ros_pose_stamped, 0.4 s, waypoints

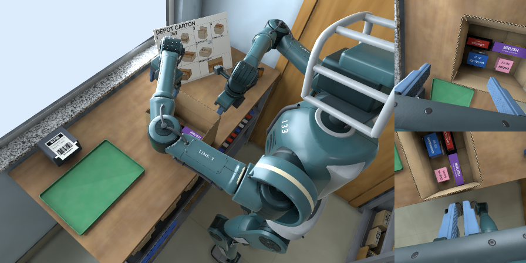R 346 -15 307, 20 -1 -98, 2 -100 1, 12. L 582 38 294, 19 0 -98, -98 -2 -19, 100. Base. Camera 90 552 1038, 30 -49 -82, -78 -62 9
right_pose: {position: {x: 0.3459, y: -0.0146, z: 0.3066}, orientation: {x: 0.995, y: 0.008, z: 0.103, w: 0.004}}
right_gripper: {position: 0.0118}
left_pose: {position: {x: 0.5821, y: 0.0376, z: 0.2939}, orientation: {x: -0.712, y: 0.696, z: -0.066, w: 0.067}}
left_gripper: {position: 0.1003}
base: {forward: 0.0000, left: 0.0000, turn_left: 0.000}

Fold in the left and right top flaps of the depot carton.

right_pose: {position: {x: 0.3459, y: -0.0144, z: 0.3067}, orientation: {x: 0.995, y: 0.008, z: 0.103, w: 0.003}}
left_pose: {position: {x: 0.5830, y: 0.0377, z: 0.2941}, orientation: {x: -0.712, y: 0.696, z: -0.066, w: 0.067}}
base: {forward: 0.0031, left: -0.0059, turn_left: 0.021}
